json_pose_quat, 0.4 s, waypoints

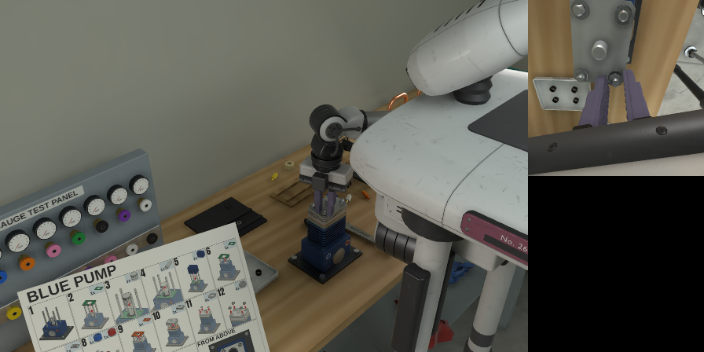R 493 -45 1006, 0 0 -100, -94 -35 0, 18. Base. Camera -176 713 1751, 64 -55 -54, -67 -74 -3
{"arm": {"position": [0.493, -0.045, 1.006], "rotation": [0.001, -0.821, 0.571, 0.001], "gripper": 0.018}, "base": [0.000, 0.000, 0.000]}

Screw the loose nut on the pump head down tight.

{"arm": {"position": [0.493, -0.046, 1.006], "rotation": [0.001, -0.993, 0.116, 0.001]}}
